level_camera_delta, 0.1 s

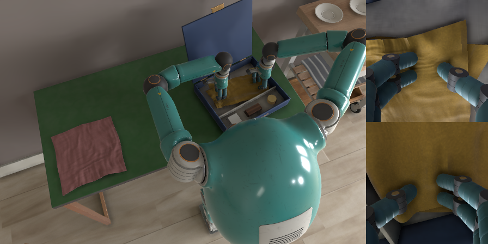R 340 1126 763, 1 100 1, -25 -1 97, 22, tips 0 -20 145, 12 19 147, -12 19 147. L 144 1126 711, 0 100 -2, -25 2 97, 22, tips 0 21 145, 12 -19 146, -12 -19 147. Base. Camera 1151, -2 90 45, 100 2 0

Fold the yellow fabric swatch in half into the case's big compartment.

R494501507500489500499t500500500i500500500m500500500 L500502489500489500501t500501500i500500500m500500500 B500500500
